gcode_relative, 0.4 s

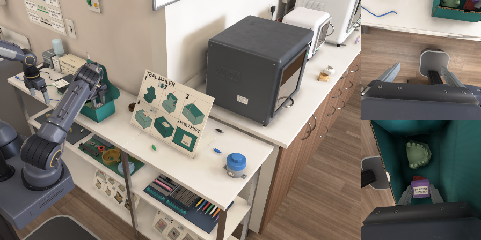R 558 79 920, 0 0 -100, 100 -3 0, 44. L 341 250 1026, 0 0 -100, 0 -100 0, 110. Base. Camera -324 -1126 1937, 63 47 -62, 59 -80 -1

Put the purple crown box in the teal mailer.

T1 G91 G1 X0.0 Y0.1 Z-30.8 A-0.1 B0.2 C0.0 S58.8
T2 G91 G1 X-0.2 Y-0.3 Z0.2
